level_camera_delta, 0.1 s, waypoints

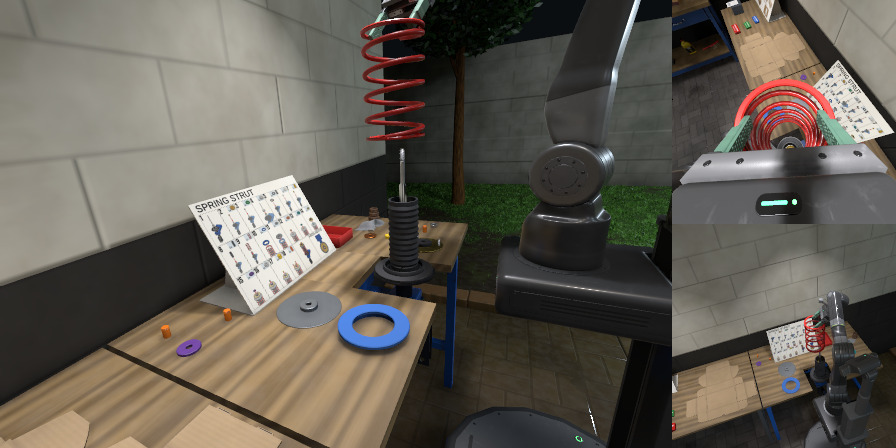R 136 -187 780, -51 72 -47, -68 0 73, 93. Base. Camera 418, -2 30 95, 100 8 0

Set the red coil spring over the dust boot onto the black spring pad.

R524513525500501502517 B500500500
